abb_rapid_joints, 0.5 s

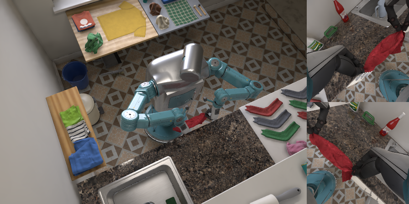R joints 136 42 -114 136 98 -61 84, 330 -102 1083, -36 11 -93, 92 19 -34, 0, tips 15 36 125, 21 47 125, 8 48 125. L joints 90 39 -65 137 85 -99 91, 323 90 1083, -35 -13 -93, -93 15 33, 0, tips 16 -36 125, 21 -49 125, 6 -47 125. Torso joints 321. Base. Camera 661 -498 2539, -36 18 -92, 40 92 3
T_ROB_R: MoveAbsJ [136.5,42.3,-114.1,136.3,97.7,-60.6,83.7], vmax, fine, tool0;
T_ROB_R: g_MoveTo 0.0;
T_ROB_R: Set_thumb [14.9,35.7,125.0];
T_ROB_R: Set_index [21.3,47.1,124.6];
T_ROB_R: Set_middle [7.8,47.7,124.8];
T_ROB_L: MoveAbsJ [90.3,38.7,-64.8,137.4,84.5,-98.8,91.0], vmax, fine, tool0;
T_ROB_L: g_MoveTo 0.0;
T_ROB_L: Set_thumb [16.1,-36.0,125.2];
T_ROB_L: Set_index [21.0,-48.7,125.1];
T_ROB_L: Set_middle [6.2,-47.3,125.5];
Set_torso [320.8];
Set_base [0.0,0.0,0.0];

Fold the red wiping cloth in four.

T_ROB_R: MoveAbsJ [127.0,39.8,-120.5,133.6,81.6,-55.2,88.2], vmax, fine, tool0;
T_ROB_R: g_MoveTo 0.2;
T_ROB_R: Set_thumb [17.8,64.9,112.0];
T_ROB_R: Set_index [18.9,30.7,116.2];
T_ROB_R: Set_middle [5.0,39.7,120.1];
T_ROB_L: MoveAbsJ [81.4,41.5,-71.4,135.0,70.1,-91.9,84.3], vmax, fine, tool0;
T_ROB_L: Set_thumb [18.0,-65.3,112.3];
T_ROB_L: Set_index [19.2,-30.8,115.8];
T_ROB_L: Set_middle [4.8,-39.2,120.7];
